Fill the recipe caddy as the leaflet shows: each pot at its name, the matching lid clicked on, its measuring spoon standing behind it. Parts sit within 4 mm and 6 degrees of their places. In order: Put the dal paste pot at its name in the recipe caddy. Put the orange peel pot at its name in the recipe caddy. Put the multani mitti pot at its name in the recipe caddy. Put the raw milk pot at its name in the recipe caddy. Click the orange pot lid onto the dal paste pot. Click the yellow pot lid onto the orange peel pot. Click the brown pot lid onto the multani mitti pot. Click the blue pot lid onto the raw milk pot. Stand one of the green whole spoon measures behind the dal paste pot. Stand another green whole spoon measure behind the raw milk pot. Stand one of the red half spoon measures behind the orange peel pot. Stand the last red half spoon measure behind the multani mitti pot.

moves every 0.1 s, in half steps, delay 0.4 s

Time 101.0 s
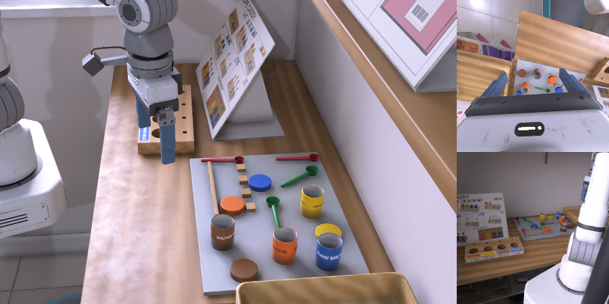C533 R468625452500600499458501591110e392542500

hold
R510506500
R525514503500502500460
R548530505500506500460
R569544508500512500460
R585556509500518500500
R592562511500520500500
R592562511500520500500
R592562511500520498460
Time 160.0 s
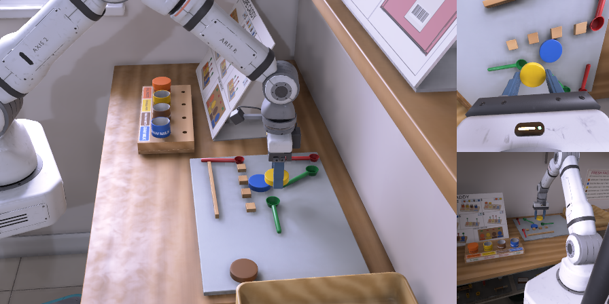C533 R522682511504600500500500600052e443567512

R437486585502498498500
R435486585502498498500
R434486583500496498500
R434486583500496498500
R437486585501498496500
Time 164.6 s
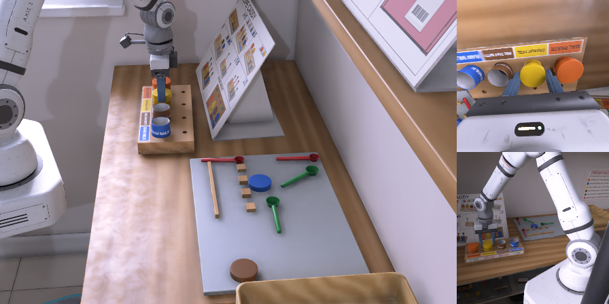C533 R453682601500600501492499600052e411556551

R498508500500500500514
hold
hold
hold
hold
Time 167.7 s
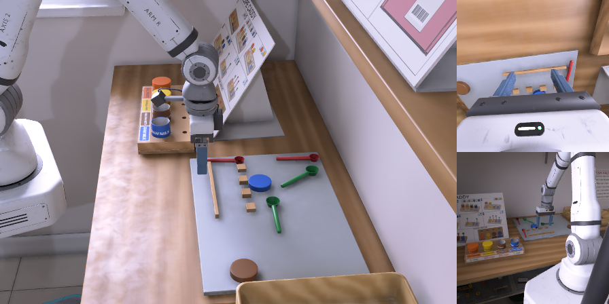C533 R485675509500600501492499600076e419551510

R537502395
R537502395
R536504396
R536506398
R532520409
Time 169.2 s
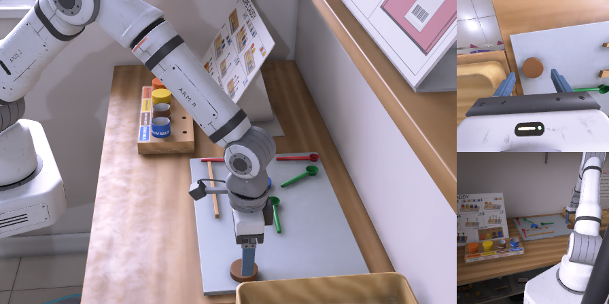C533 R506685448500600500492500600076e440571479

R500538500
R498522500
hold
hold
R500500500500500500460
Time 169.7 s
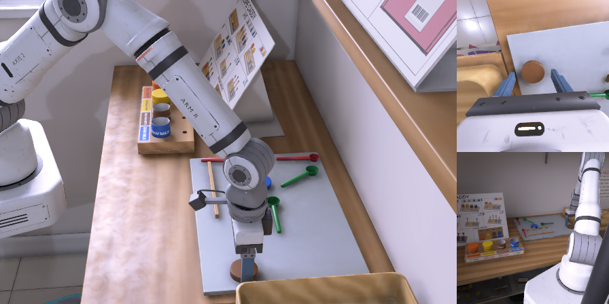C533 R506692448500600500492500600076e442574478

R500500500500500500460
R500500500500500500460
R500500500500500500460
R500500500500500500460
R500500500500500500460
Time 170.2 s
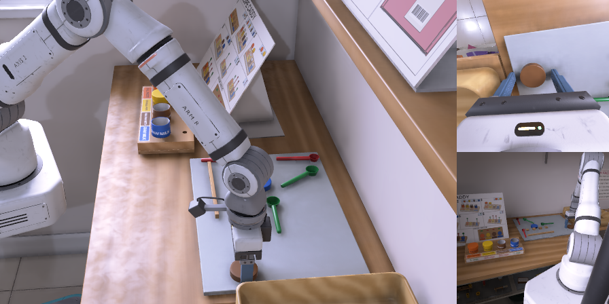C533 R506695448500600500492500600076e443575478

R500500500500500500490
R500500500500500500490
R500500500500500500490
hold
hold
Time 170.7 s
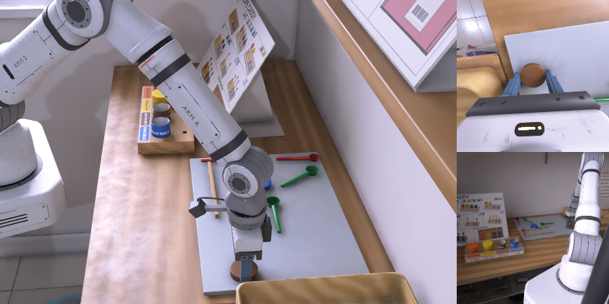C533 R506695448500600500492500600052e443575478

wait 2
R499480504
R494460513
R482454544
R470462577
R463472596500500498500
R460480603501500496500
R459484605501500496500
R459484605502500498500
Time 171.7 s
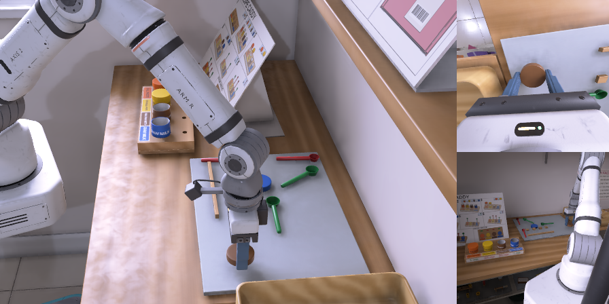C533 R504688454500600500492500600052e440570481

R461484605502500498500
R460484603501500496500
R460484603501500496500
R461484605501500496500
R461484605
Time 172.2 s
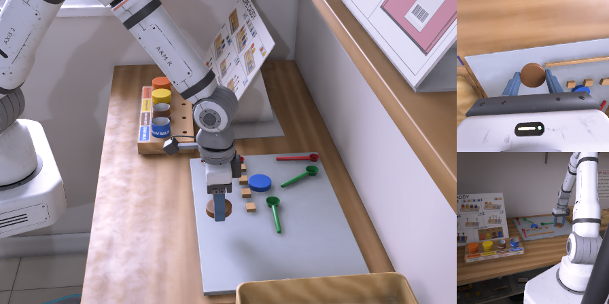C533 R493683482504600500492500600052e429558496

R459484605502498498500
R461484605501498496500
R461484605503500495500
R461484605
R463484605502500498500
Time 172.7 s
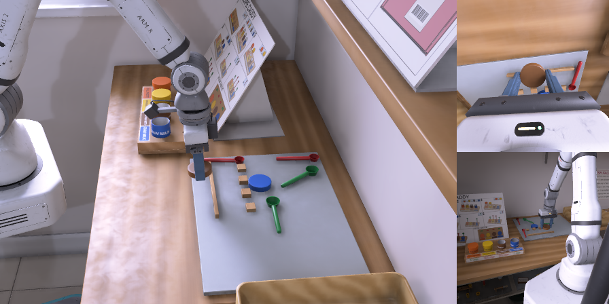C533 R481678513508600500492501600052e416549512

R461486605501500496500
R461484605501500496500
R461484605501500496500
R463484607
R463484607502498498500
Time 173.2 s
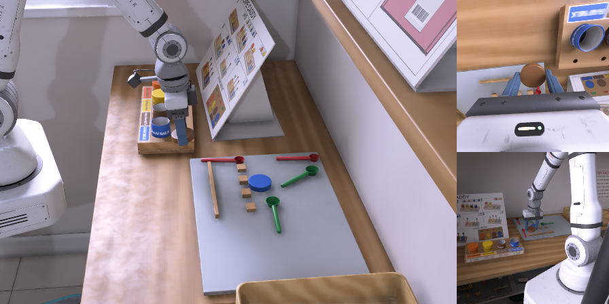C533 R471674539511599500492501600052e407546519

R463486605502498498500
R464496600502500498500
R468510589
R482526556502500500500
R494534523
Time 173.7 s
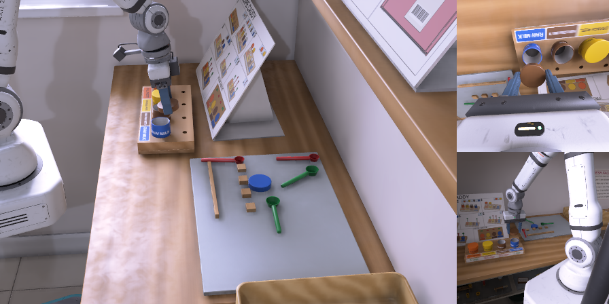C533 R459670570515599501491501600052e399545530

R501524504
hold
hold
hold
R498510500
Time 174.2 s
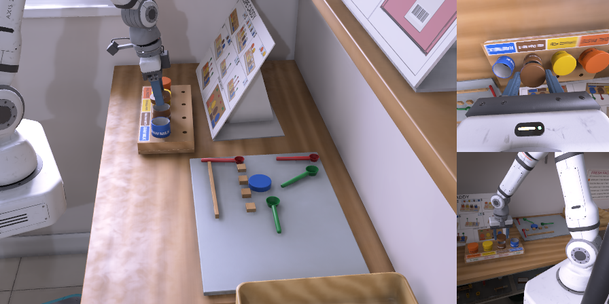C533 R455675583516599502491500600052e401548537

R496518499
R496520499
R500514500
R502508502
R504506501
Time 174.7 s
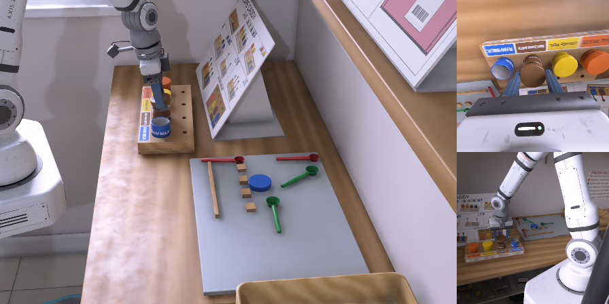C533 R455677583516599502491500600052e402548538

R504504499499500504500
R502504500499500508500
R502504500499500514500
R500504500500500520500
R498510500499500518500
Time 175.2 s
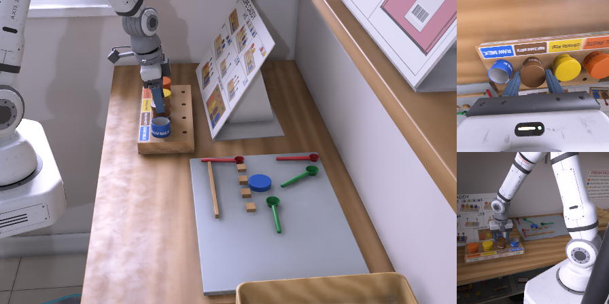C533 R455680583516599502491500600052e404550540

R498514500500500512500
R496518501
R498518498
R498518498498500500500
hold
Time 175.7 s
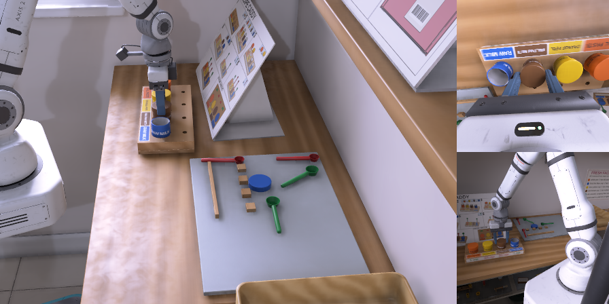C533 R455682583502600501491499600052e409552542

hold
R498504498
R498492498
R500490498
hold
